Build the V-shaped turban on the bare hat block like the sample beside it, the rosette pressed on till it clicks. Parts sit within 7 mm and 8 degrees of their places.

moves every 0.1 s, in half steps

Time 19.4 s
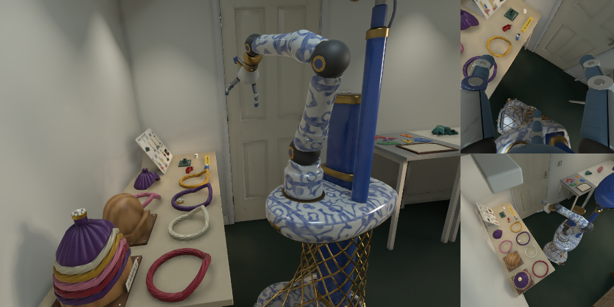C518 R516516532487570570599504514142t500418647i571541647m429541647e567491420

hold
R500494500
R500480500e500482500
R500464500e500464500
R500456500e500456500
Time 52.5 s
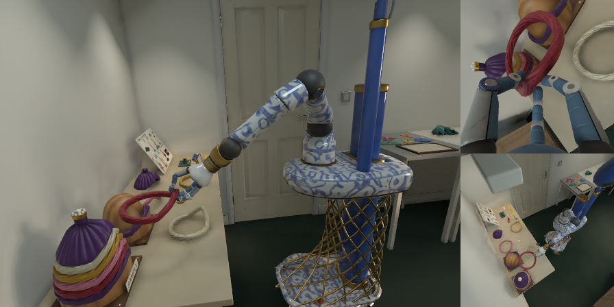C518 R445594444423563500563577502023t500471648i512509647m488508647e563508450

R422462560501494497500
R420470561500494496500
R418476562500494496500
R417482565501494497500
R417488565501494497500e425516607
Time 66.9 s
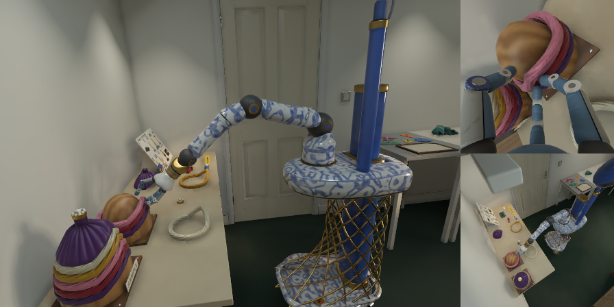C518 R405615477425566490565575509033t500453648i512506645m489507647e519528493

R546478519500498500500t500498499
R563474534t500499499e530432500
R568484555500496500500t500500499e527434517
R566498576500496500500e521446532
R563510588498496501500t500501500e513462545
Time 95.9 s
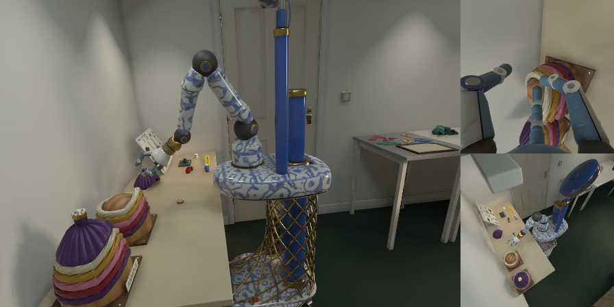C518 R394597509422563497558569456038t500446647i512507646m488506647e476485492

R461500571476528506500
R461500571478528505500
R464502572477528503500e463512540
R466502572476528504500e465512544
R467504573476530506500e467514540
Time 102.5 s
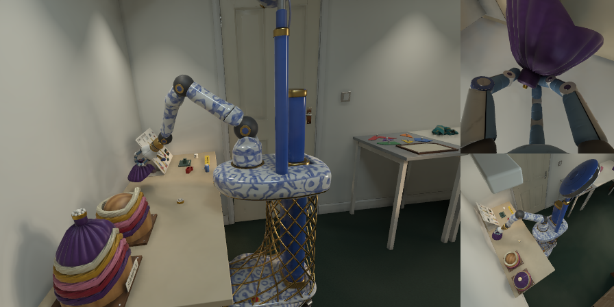C518 R361607578423559526468500405023t500460648i508505647m491504647e448504530

R503492488
R505484472
R509474450500498500500
R512466432500496500500
R514458417500496500500
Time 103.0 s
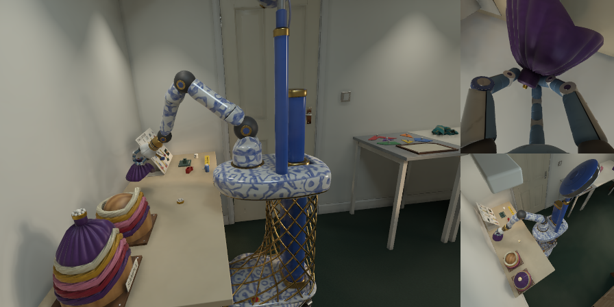C518 R363601568423559525470500405023t500460648i508505647m491504647e451499523

R517454410500496500500
R516454406500494500500
R516454406
R516454406500496500500
R517456403500494500500
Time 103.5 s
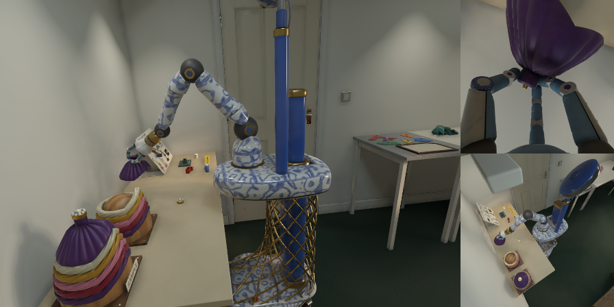C518 R367589542422558522474500404023t500460648i508505647m491504647e463489507

R517458405500492500500
R517460403500492500500
R517464403500490500500
R516466401500490500500
R519470402500488500500e545488467
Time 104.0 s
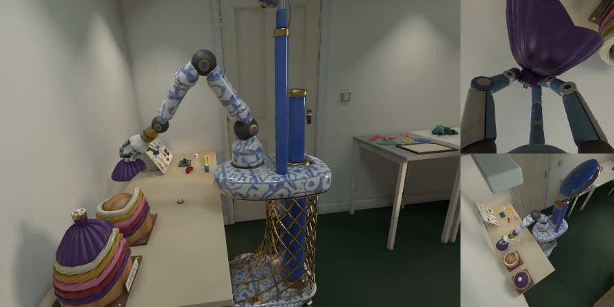C518 R371578516420558515481501402023t500460648i508505647m491504647e477483494

R517474399500486500500
R518480401500484500500
R519482398500482500500
R519484398500480500500
R518488401500480500500
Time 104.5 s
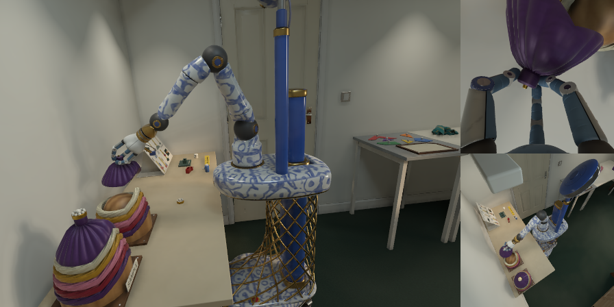C518 R376573488419558503497501400023t500460648i508505647m491504647e488481487

R516500408500482500500
R515512419500484500500
R509524446500488500500
R504532474
R501528493
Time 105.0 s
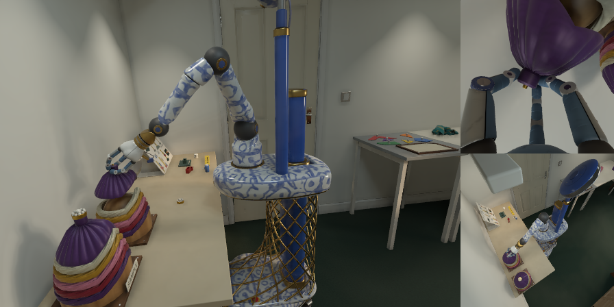C518 R378577470419558494509501400023t500460648i508505647m491504647e489484481

R502518499
R502508499
hold
R498500501500498500500
hold
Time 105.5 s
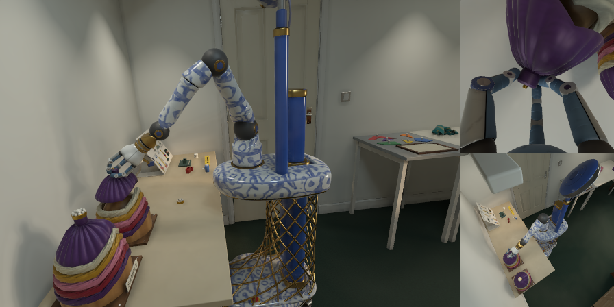C518 R378580470419559493509501400023t500460648i508505647m491504647e487485480

R501498502
R502500499
R500512500501500497500
R498526501502500495500
R496536502502500495500
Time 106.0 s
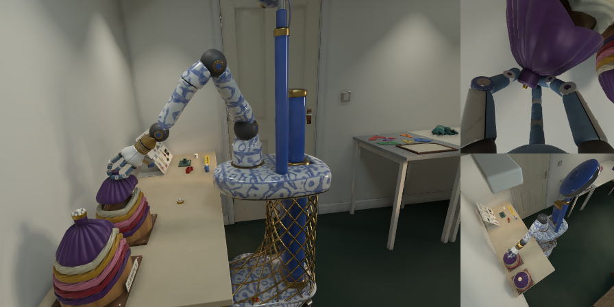C518 R378583470420560493510501400023t500460648i508505647m491504647e485486480

R498536501
R501526502
R503518501
hold
R500502500
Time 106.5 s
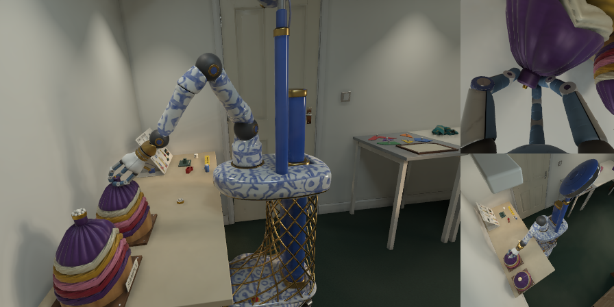C518 R378589470421561493510502400023t500460648i508505647m490504647e482488478

hold
hold
Rt500490501i503501500m497502500
hold
Rt500490501
Rt500493499i502502500m499501500
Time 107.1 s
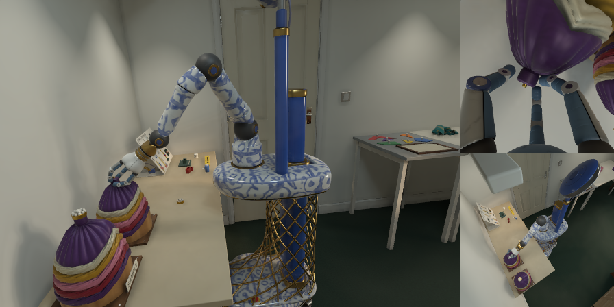C518 R378589470421561493510502400034t500450649i511506647m488506647e482488478

Rt500496498i501501500
hold
hold
Rm500501500
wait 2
R509488500
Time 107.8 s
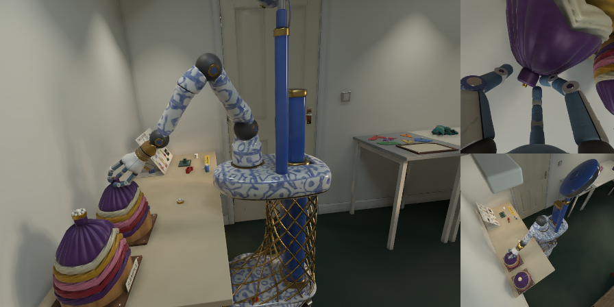C518 R378589470421561493510502400037t500447647i511507647m488507647e482488478

R520474500
R535458506501500497500
R548454516501500493500
R561474539504498483500
R564502562504498474500
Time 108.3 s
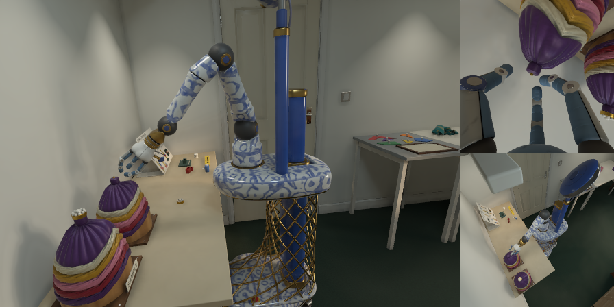C518 R391581475426567494511502401037t500447647i511507647m488507647e493480485

R554532573504496470500
R544550575505496467500
R538556577505496467500
R538558577506496469500t500501500
R535558576504496470500
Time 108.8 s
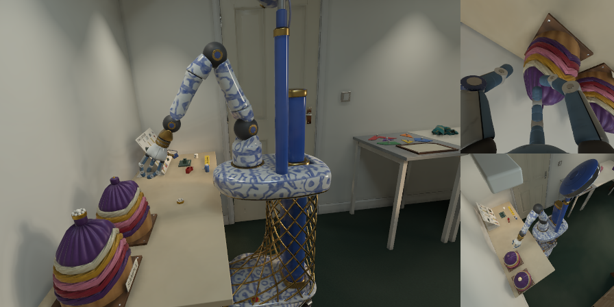C518 R403595495449586494515503401037t500447647i511507647m488507647e487476504

R535558576503496468500
R536558578505496467500
R538560577505498467500
R537560575506498469500e452524536
R535560576504496470500e451528532
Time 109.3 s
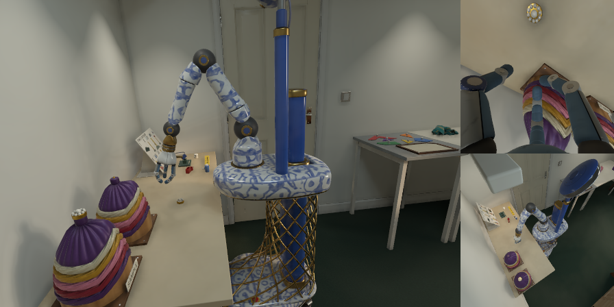C518 R415612516475597497519501402036t500448647i511507647m488507647e474480518

R535560576504496470500e449532533
R534560573504498470500
R529564562506498473500
R523564547505498481500
R515556529503498488500
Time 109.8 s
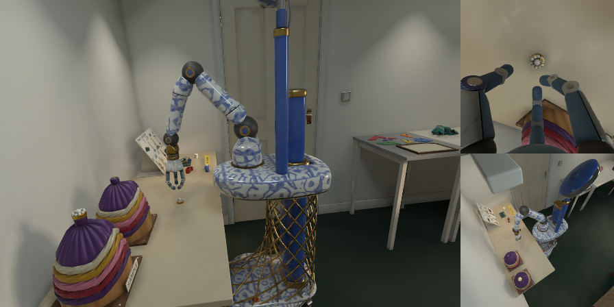C518 R423629531499600499521499402036t500448647i511507647m488507647e460491527

R509542516
R502528505
R500516500500500500500
hold
R500502500
